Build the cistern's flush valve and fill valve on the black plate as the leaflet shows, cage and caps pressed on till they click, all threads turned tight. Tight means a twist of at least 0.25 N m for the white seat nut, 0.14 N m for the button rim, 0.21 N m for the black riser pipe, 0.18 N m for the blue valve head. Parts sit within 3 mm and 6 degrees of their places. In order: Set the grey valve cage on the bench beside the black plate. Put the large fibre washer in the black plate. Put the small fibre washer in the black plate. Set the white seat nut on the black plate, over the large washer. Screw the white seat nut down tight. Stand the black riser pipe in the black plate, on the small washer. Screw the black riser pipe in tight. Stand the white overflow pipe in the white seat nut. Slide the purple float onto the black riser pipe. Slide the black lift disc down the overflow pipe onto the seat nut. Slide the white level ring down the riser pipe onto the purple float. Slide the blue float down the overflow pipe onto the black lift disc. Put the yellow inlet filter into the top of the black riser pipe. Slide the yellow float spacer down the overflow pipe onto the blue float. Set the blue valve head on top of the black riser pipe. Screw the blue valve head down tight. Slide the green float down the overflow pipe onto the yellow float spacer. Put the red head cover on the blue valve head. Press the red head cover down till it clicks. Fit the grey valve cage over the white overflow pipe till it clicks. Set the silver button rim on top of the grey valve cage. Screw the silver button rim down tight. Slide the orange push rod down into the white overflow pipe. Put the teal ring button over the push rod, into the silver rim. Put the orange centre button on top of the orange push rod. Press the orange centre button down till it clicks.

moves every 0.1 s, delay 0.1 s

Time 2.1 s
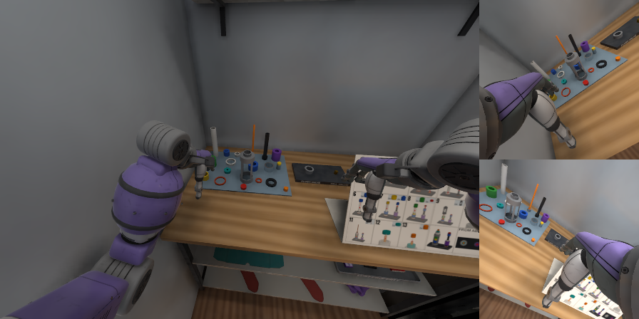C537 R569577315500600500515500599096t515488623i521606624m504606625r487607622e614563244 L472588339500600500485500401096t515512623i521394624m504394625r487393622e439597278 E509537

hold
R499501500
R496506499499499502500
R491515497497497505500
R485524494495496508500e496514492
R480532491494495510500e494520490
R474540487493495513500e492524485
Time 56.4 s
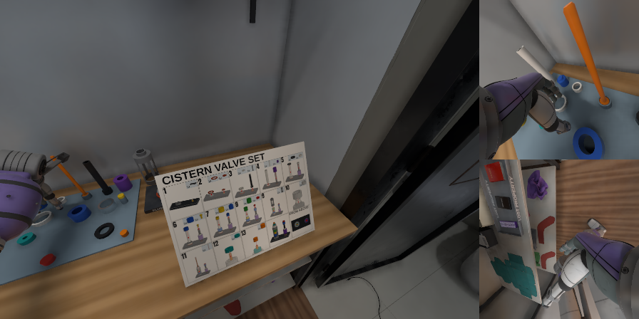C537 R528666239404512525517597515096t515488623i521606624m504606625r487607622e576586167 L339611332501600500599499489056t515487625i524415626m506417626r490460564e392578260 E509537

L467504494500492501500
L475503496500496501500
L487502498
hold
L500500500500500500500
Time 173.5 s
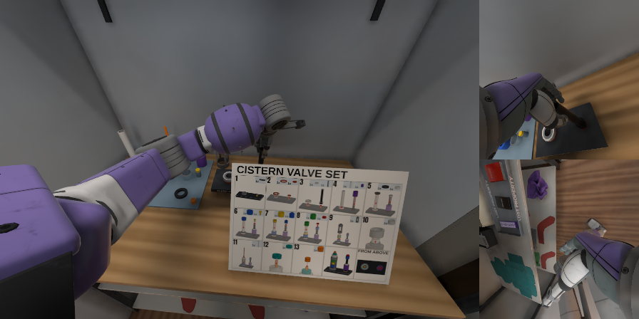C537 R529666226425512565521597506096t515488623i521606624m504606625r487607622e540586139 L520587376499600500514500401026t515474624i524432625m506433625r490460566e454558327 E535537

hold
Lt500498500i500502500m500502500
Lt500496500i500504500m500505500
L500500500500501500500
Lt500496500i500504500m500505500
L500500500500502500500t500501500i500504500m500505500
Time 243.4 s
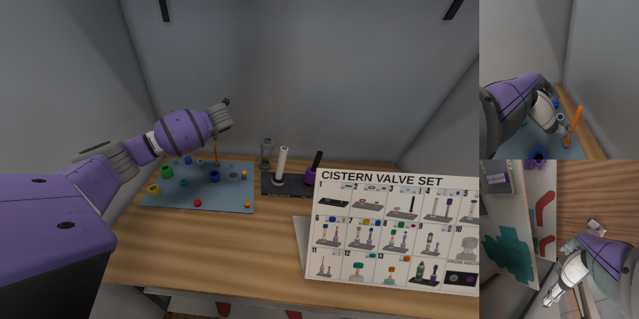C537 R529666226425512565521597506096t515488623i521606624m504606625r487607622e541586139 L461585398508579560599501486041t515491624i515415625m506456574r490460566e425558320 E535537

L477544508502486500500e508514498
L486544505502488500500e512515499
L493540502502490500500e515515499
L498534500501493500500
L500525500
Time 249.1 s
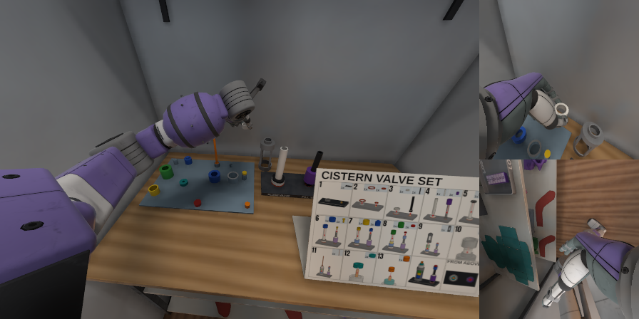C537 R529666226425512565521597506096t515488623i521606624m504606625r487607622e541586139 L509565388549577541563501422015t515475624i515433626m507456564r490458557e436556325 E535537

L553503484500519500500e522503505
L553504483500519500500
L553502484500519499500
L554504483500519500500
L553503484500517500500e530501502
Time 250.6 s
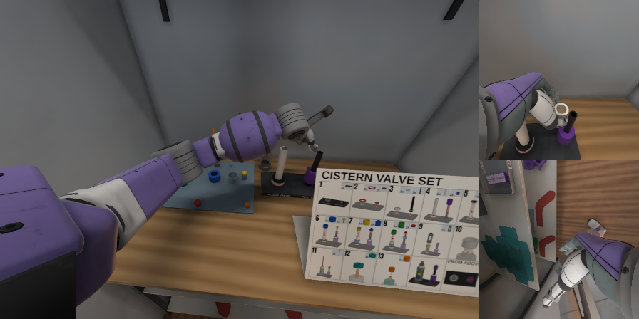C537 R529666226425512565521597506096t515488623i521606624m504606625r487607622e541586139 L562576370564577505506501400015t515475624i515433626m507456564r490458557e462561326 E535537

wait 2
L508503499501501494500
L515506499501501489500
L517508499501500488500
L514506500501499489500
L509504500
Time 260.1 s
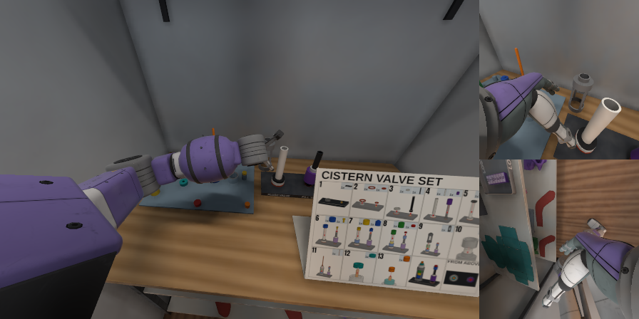C537 R529666226425512565521597506096t515488623i521606624m504606625r487607622e541586139 L519594373549581532554501416096t515512623i524394624m506394626r490460566e436567321 E535537

L475509501500496500500t500486501i500513501m500509499
L463513501499492501500t500484501i500514501m500511500e474494493
L456515501499488501500t500487500i500512500m500513500
L452516501499484502500t500494500i500505500m500513500
L450518502498481502500t500495500i500505500m500506500
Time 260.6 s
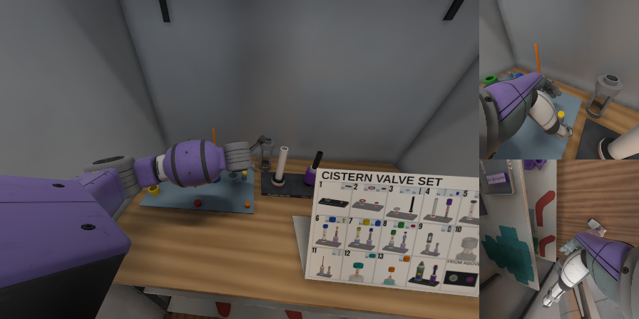C537 R529666226425512565521597506096t515488623i521606624m504606625r487607622e541586139 L503600373544582538565501424070t515495624i524411625m506408625r490460566e427566318 E535537

L448518502498480502500i500504500m500505500
L448518502498480502500t500494500i500502500m500500501e481493493
L453516502498483501500t500491500i500502500m500503500r500500498
L458514502498486501500t500499500m500501500r500500501
L467512501498491501500t500503500m500502500r500500501
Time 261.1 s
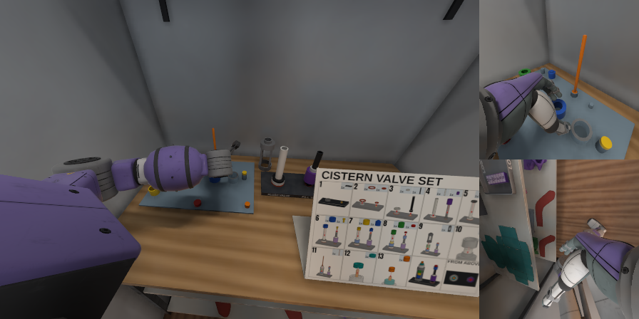C537 R529666226425512565521597506096t515488623i521606624m504606625r487607622e541586139 L476608374528584547586500449057t515486624i523415625m506414625r490460565e416563313 E535537

L476509501499495501500
L486505500
hold
hold
hold
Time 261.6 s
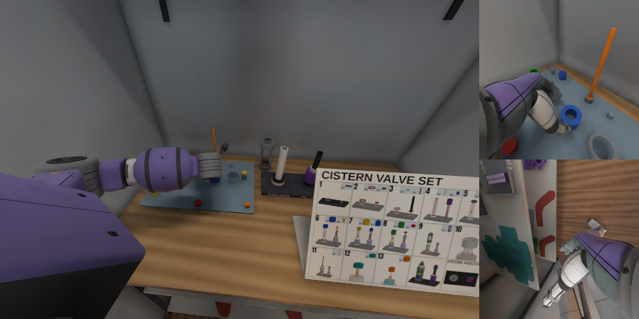C537 R529666226425512565521597506096t515488623i521606624m504606625r487607622e541586139 L467611375524585547589500455060t515491624i523415625m506415626r490460566e411560311 E535537

hold
hold
L503506507
L506512512
L508518513500501499500
L507522511
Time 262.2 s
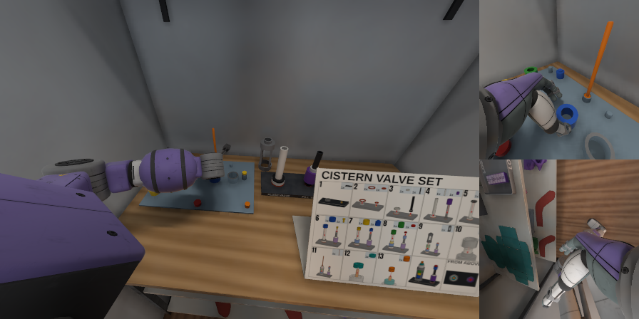C537 R529666226425512565521597506096t515488623i521606624m504606625r487607622e541586139 L469615378524585547589500455060t515491624i523415625m506415626r490460566e413562311 E535537

L504521507
L502517503
L500509501
hold
hold
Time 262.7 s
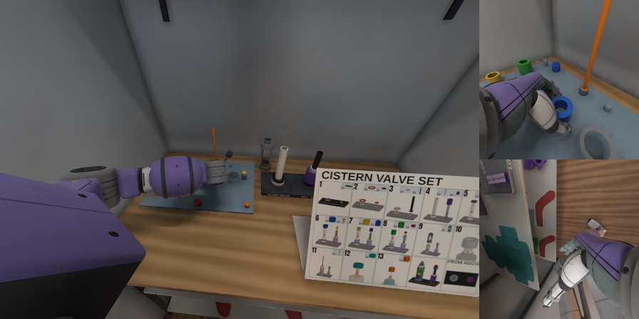C537 R529666226425512565521597506096t515488623i521606624m504606625r487607622e541586139 L471623380525585547589500454060t515491624i523415625m506415626r490460566e417567311 E535537

hold
Lt500495500i500505500m500505500
hold
Lt500495500i500505500m500505500
Lt500496500i500505500m500505500
Lt500496500i500505500m500506500
Lt500496500i500505500
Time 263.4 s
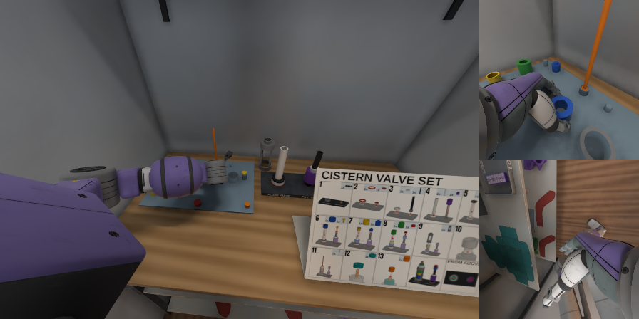C537 R529666226425512565521597506096t515488623i521606624m504606625r487607622e541586139 L470623380525585547589500454050t515486624i523421625m506421626r490460566e417567311 E535537

Lt499500500i500501500m500501500
Lt500495500i500501500m500502499r500500499
Lt500490499i500503499m500504498r500500497
hold
Lt501490499i500505499m500505499r500500497
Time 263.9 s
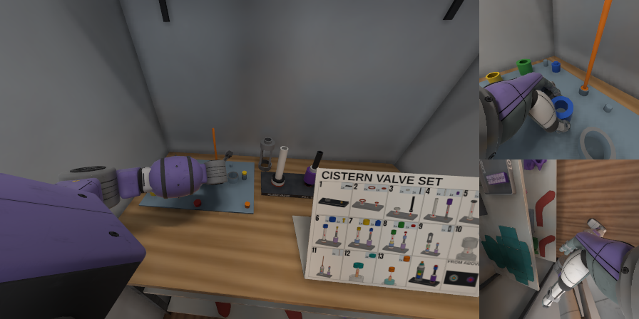C537 R529666226425512565521597506096t515488623i521606624m504606625r487607622e541586139 L470623380525585547589500454047t515485625i524424625m506423625r490460564e417567311 E535537

Lr500500497
Lr500500497
Lr500500497
hold
L501493499r500499497
L504481499
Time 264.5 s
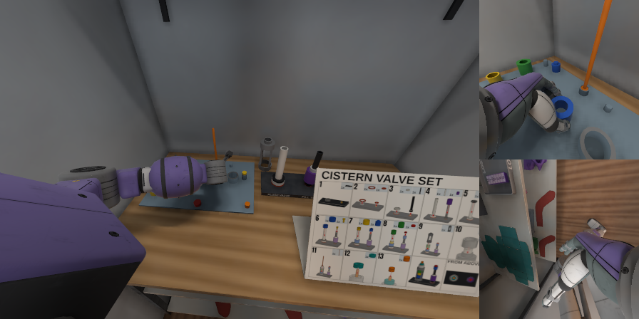C537 R529666226425512565521597506096t515488623i521606624m504606625r487607622e541586139 L470623380525585547589500454046t515485625i524424625m506423625r490460560e417567311 E535537

L512470498500503500500e501490506
L525466495500506500500r500499498e507491509
L536465493500509500500
L543466491500511500500
L545467491500512500500i499504500r499499499
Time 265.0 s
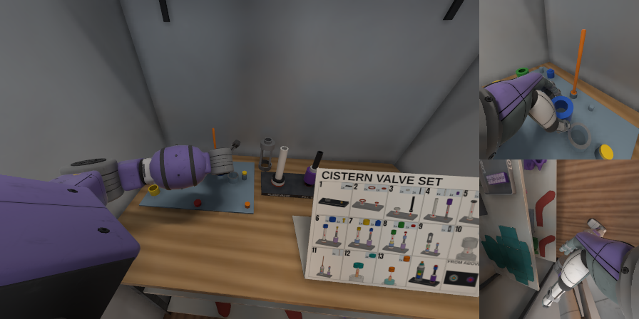C537 R529666226425512565521597506096t515488623i521606624m504606625r487607622e541586139 L480609378528585545585500448046t515485625i524424625m506423625r490458556e419564315 E535537

L547466491500513500500
L546467491500513500500
L546467491500514500500e526495513
L546467491500514500500e528493513
L546466491500513500500e531492512
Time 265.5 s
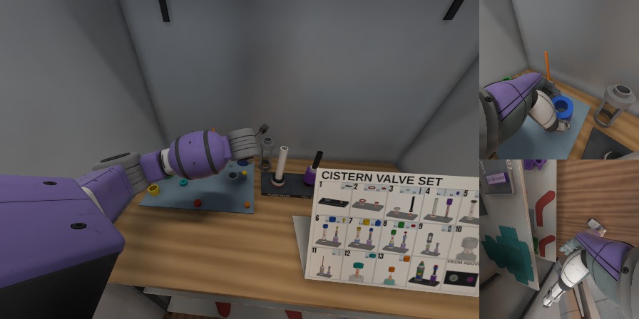C537 R529666226425512565521597506096t515488623i521606624m504606625r487607622e541586139 L504591373537585537571500429046t515485625i524424626m506423625r489457556e432564321 E535537

L544468491500512500500
L540471492500510499500
L534476493500507499500
L527481495500504499500
L517488497500502500500
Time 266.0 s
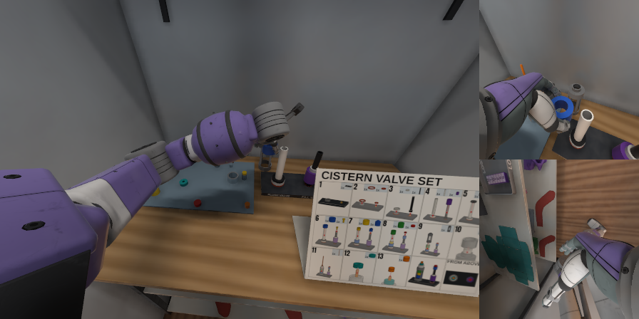C537 R529666226425512565521597506096t515488623i521606624m504606625r487607622e541586139 L526575369544585530556500417046t515485625i524424626m506423625r489457556e449561326 E535537

L508494498500501500500
hold
hold
hold
hold
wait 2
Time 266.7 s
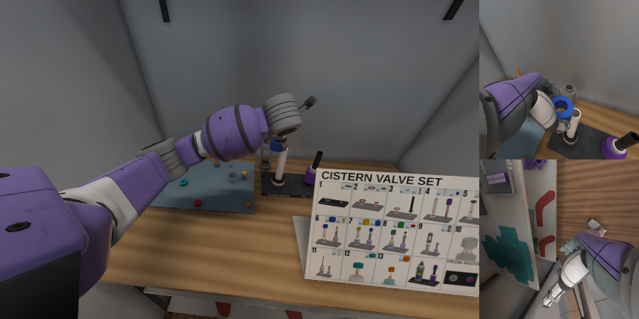C537 R529666226425512565521597506096t515488623i521606624m504606625r487607622e541586139 L531572368545585529554500416046t515485625i524424626m506423625r489457556e453560326 E535537

L506503505503500496500
L513506509506500491500
L516508509506500490500e499508497
L514506508506500491500
L508503505503500494500
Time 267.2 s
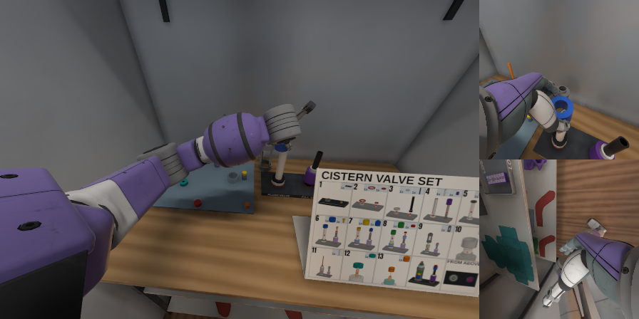C537 R529666226425512565521597506096t515488623i521606624m504606625r487607622e541586139 L536574371554577534554500416046t515485625i524424626m506423625r489457556e453562326 E535537

hold
hold
hold
L500500500501500500500
L501502500
L501504500
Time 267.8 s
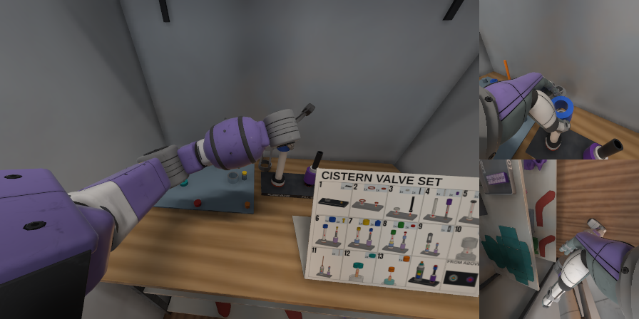C537 R529666226425512565521597506096t515488623i521606624m504606625r487607622e541586139 L537575372557574536554500416046t515485625i524424626m506423625r489457556e453563325 E535537

L502504501
L502504501500500501500
L502504501499500502500
L502504501497500505500
L502503501495500508500
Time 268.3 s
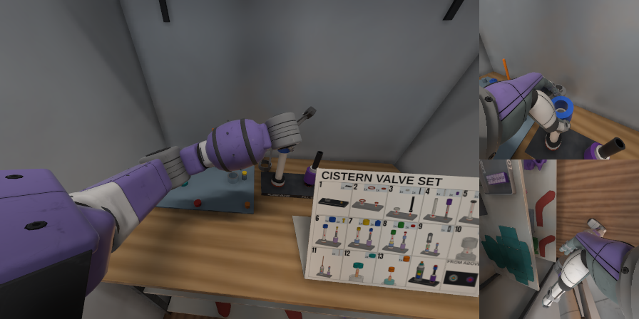C537 R529666226425512565521597506096t515488623i521606624m504606625r487607622e541586139 L538577373555575536554500416046t515485625i524424626m506423625r489457556e454564325 E535537

L502503501494500508500
L502503501496500506500
L501503501497500504500
L501502501498500503500
L501502500499500502500
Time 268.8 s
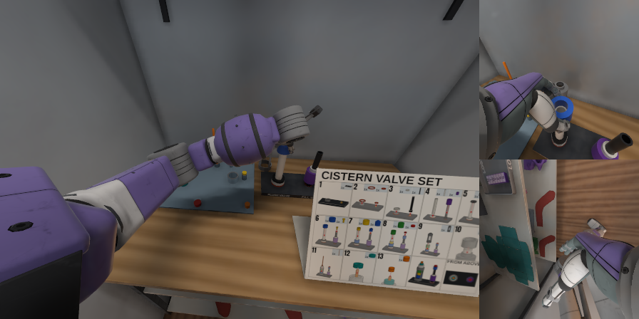C537 R529666226425512565521597506096t515488623i521606624m504606625r487607622e541586139 L539579373546584529554499416046t515485625i524424626m506423625r489457556e459562326 E535537

hold
hold
hold
L500510500
L500522500
L499533500e495511496
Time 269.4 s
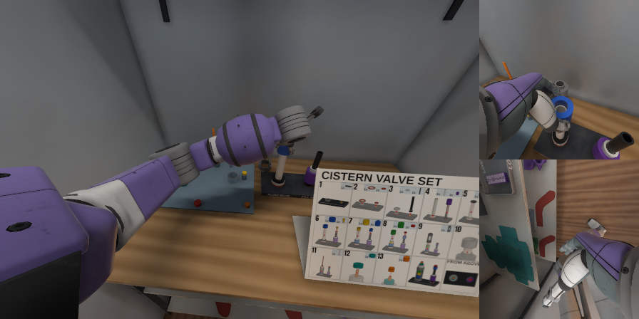C537 R529666226425512565521597506096t515488623i521606624m504606625r487607622e541586139 L539580373545584529554500416046t515485625i524424626m506423625r489457556e460563325 E535537

L499538501e495512495
L499539501e496514494
L500541500e498516493
L500538499
L500534499
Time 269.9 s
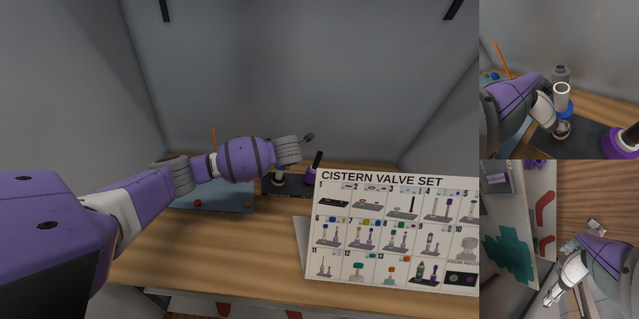C537 R529666226425512565521597506096t515488623i521606624m504606625r487607622e541586139 L539600373545584529554500416046t515485625i524424626m506423625r489457556e458569322 E535537

L500526500
L500520500
L500510500
L500504500
hold
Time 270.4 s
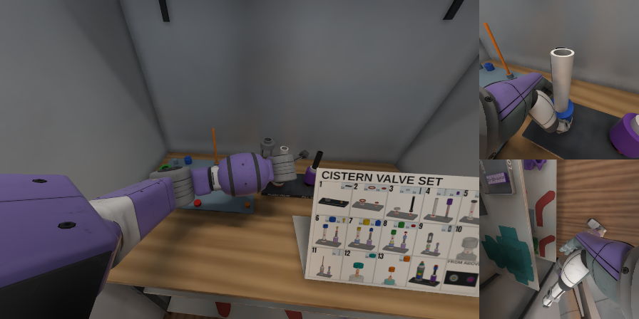C537 R529666226425512565521597506096t515488623i521606624m504606625r487607622e541586139 L539612373545584529554500416046t515485625i524424626m506423625r489457556e458575319 E535537

hold
Lt500495500i500502500m500502500
L500500500500501500500t501500500i500501500m500501500
Lt500501500i500499500m500499500
Lt500502500i500498500m500498500
Lt500502500i500497500m500497500
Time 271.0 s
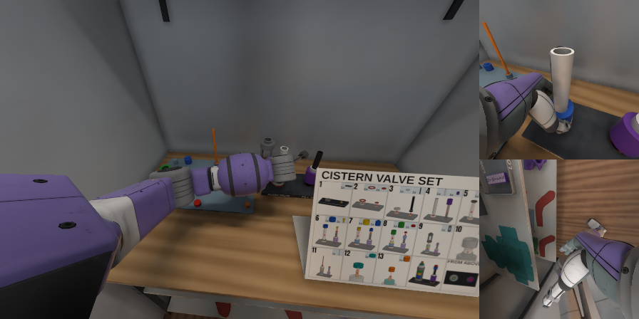C537 R529666226425512565521597506096t515488623i521606624m504606625r487607622e541586139 L539612373546584529554500416048t516486625i524424626m506423626r489457556e457575320 E535537

Lt500503500i500497500m500497500
Lt500505500i500493500m500494500r500501504
Lr500501505
Lr500500506
L500496500t499495500i500505500m500505500r501502508
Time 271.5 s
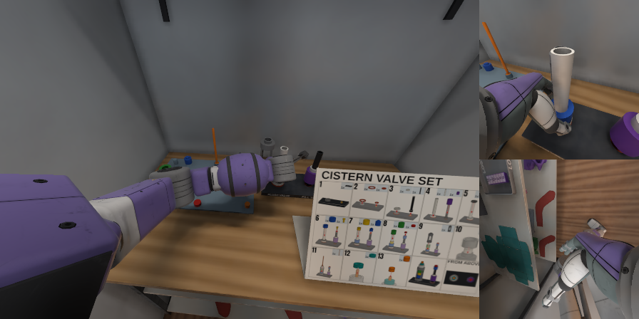C537 R529666226425512565521597506096t515488623i521606624m504606625r487607622e541586139 L539612373546584529554500416060t516491625i524416626m506416626r489458559e457575320 E535537

L499486500t499495500i500504500
L496475501499501502500i500504500e496487507
L488469504497504505500t500499500r500500501e492480510
L481472507494507509500t501495499i500504499m500503499r500499498e488478511
L474483509493508512500t500498500i500502500m500500499r500499500
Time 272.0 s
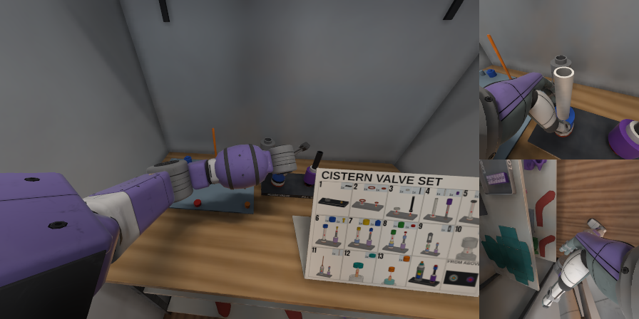C537 R529666226425512565521597506096t515488623i521606624m504606625r487607622e541586139 L537604373543586526552500414052t515487625i524420626m506421626r490460566e456570322 E535537

L471494509493509514500i500501500m500499500
L472502509493510515500r500500501
L473506509493510515500
L473508509494510515500
L472509509495509515500
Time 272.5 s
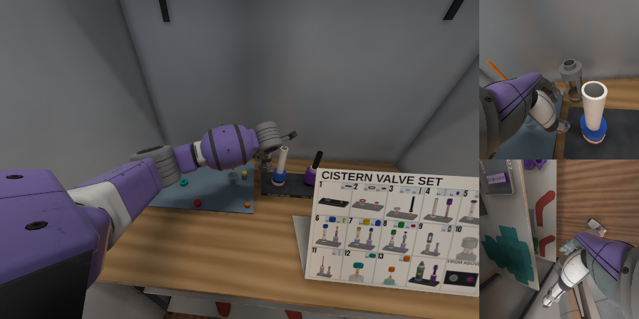C537 R529666226425512565521597506096t515488623i521606624m504606625r487607622e541586139 L522601377524597509537500407049t515485625i524422626m506421625r490459566e448563325 E535537

L471509509496509514500
L471509509496508513500
L475508508497506509500e488493500
L480507506499503505500
L489503503500501502500
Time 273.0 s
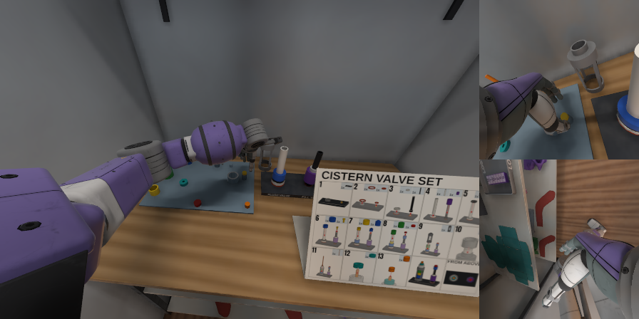C537 R529666226425512565521597506096t515488623i521606624m504606625r487607622e541586139 L507606381501600500523499403049t515485625i524422626m506421625r490459566e442559325 E535537

hold
hold
hold
hold
L500508499t500498500i500501500m500501500
L500516499t500494500i500505500m500507500
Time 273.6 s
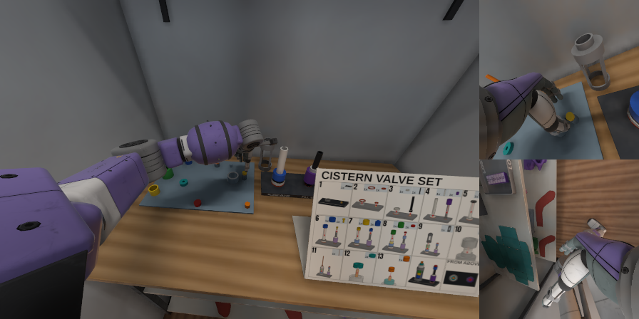C537 R529666226425512565521597506096t515488623i521606624m504606625r487607622e541586139 L504606382500600500522500402049t515485625i524422626m506421625r490459566e441559325 E535537

L500522499
L500521499t500495500i500505500
L500519499t500495500i500506500m500505500
L500514500501499500500t500499500i500501500m500501500
L500508500t500494499i500503499m500503499r500500499
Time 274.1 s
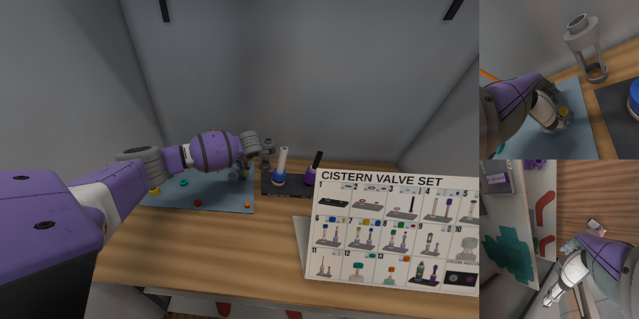C537 R529666226425512565521597506096t515488623i521606624m504606625r487607622e541586139 L504616381500600499522500402036t515479625i524428626m506428625r490459566e441563324 E535537

Lt500498500i500502500m500502500r500501500
Lt500496499m500502499
Lt500493498i500504499m500504499r500500497
Lt500498500i500502500m500502500r500499500
Lt500498501i500505500m500504501r500500501
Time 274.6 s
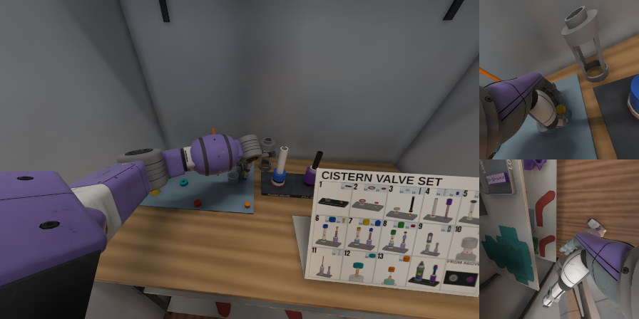C537 R529666226425512565521597506096t515488623i521606624m504606625r487607622e541586139 L504618382500600500523500403026t515473624i524432625m506432625r490460566e442564323 E535537

Lt500499501i500503501m500503501r500500502
Lt500497500i500504500m500504500
Lt500495500i500505500m500505500
Li500505500m500505500
Lt500501500i500505500m500505500
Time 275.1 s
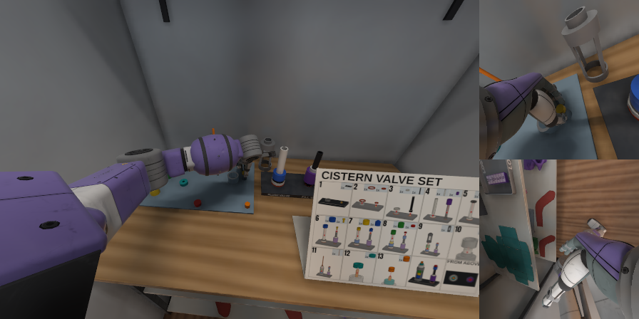C537 R529666226425512565521597506096t515488623i521606624m504606625r487607622e541586139 L504618382500600500523500403017t515470624i524438625m506437625r490460566e441564323 E535537

Lt500498499i500501499m500501499
Lt501492498i499502499m500502499r500500499
Lt501487496i499503498m500503498r500500497
Lt501488497i499504499
Li499505498m500504498r500500497
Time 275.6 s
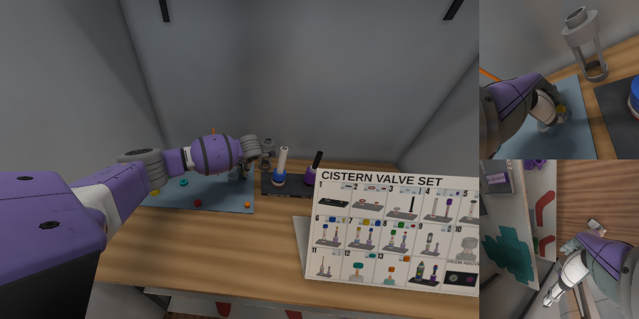C537 R529666226425512565521597506096t515488623i521606624m504606625r487607622e541586139 L504618382500600500523500403014t515469624i524439625m506439625r490460565e441564323 E535537

Lm499505498r500500497
hold
Lr500500497
L500498500
L500488500r500499497
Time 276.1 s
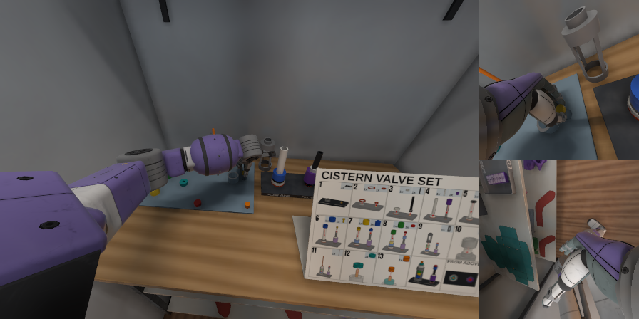C537 R529666226425512565521597506096t515488623i521606624m504606625r487607622e541586139 L504618382500600500523500403013t515468624i524439625m506440625r490460561e441564323 E535537

L500476501
L500463501e497484506
L500454500r500499498e497480507
L500449499499502500500e499479507
L501447500499503500500e499479506
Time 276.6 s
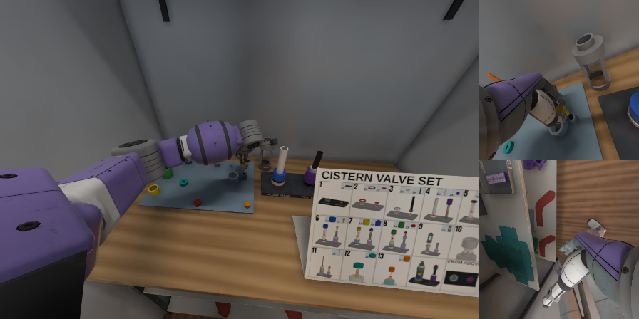C537 R529666226425512565521598506096t515488623i521606624m504606625r487607622e541586139 L504603382500600501523501403013t515468624i524439625m506440625r490458557e440558325 E535537

L501446500500505500500
L504445499500508500500
L512448498500509500500
L522453497500510500500
L536463495500511500500
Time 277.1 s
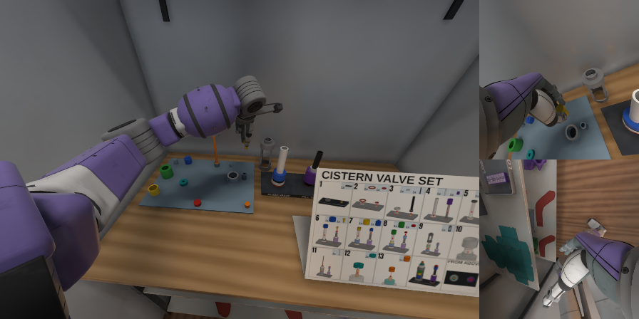C537 R529665226425512565521597506096t515488623i521606624m504606625r487607622e541586139 L506576381500600500512500401013t515468624i524439625m506440625r490458556e441547328 E535537

L546476494500511500500e535487505
L553490492500511500500e539491503
L553499492500511500500e539495501
L555506491500512500500t500491498r499499499
L553507492500511500500
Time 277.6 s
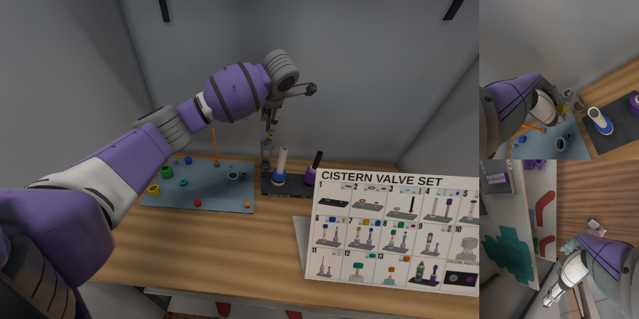C537 R529666226425512565521598506096t515488623i521606624m504606625r487607622e541586139 L529565378500600500492500400013t515468624i524439625m506440625r490458556e459542330 E535537

L555509492500510500500
L554509492501509499500
L548507493501508499500
L542507493500507499500
L535506495500505500500
